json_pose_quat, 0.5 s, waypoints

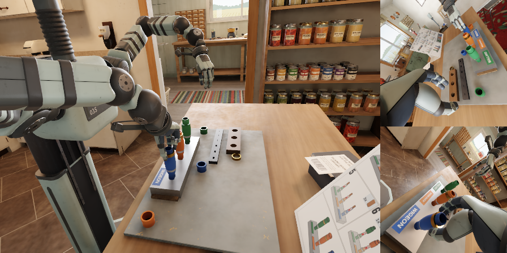R 390 -99 134, 2 1 -100, 5 100 1, 39, tips 13 13 105, 20 65 105, 5 65 106, -8 34 53. L 435 276 218, 0 1 -100, -56 83 0, 39, tips 12 -13 105, 20 -65 106, 5 -65 105, -9 -34 55. Base. Camera 582 -566 460, -23 86 -45, 97 22 -8
{"right": {"position": [0.390, -0.099, 0.134], "rotation": [0.012, 0.026, 1.000, 0.006], "gripper": 0.039, "thumb": [0.013, 0.013, 0.105], "index": [0.020, 0.065, 0.105], "middle": [0.005, 0.065, 0.106], "ring": [-0.008, 0.034, 0.053]}, "left": {"position": [0.435, 0.276, 0.218], "rotation": [0.003, -0.295, 0.955, 0.003], "gripper": 0.039, "thumb": [0.012, -0.013, 0.105], "index": [0.020, -0.065, 0.106], "middle": [0.005, -0.065, 0.105], "ring": [-0.009, -0.034, 0.055]}, "base": [0.000, 0.000, 0.000]}

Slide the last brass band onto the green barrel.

{"right": {"position": [0.409, -0.082, 0.166], "rotation": [0.011, 0.070, 0.997, 0.005], "gripper": 0.040, "middle": [0.005, 0.066, 0.106], "ring": [-0.008, 0.034, 0.055]}, "left": {"thumb": [0.012, -0.014, 0.105], "index": [0.020, -0.064, 0.106]}}
